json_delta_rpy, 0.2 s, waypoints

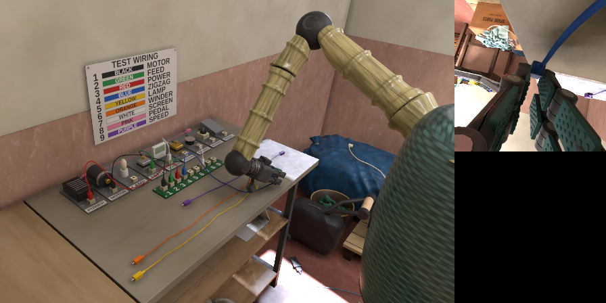R 529 -341 52, -40 -76 -51, 88 -47 1, 12. Base. Camera 238 750 773, 36 -79 -50, -89 -46 7

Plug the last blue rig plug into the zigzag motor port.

{"arm": {"position": {"x": 16.2, "y": 5.2, "z": 34.7}, "rotation": {"roll": 3.1, "pitch": -5.2, "yaw": -3.6}, "grip": 0.00}, "base": {"forward": -0.2, "left": 0.0, "turn_left": 0.0}}
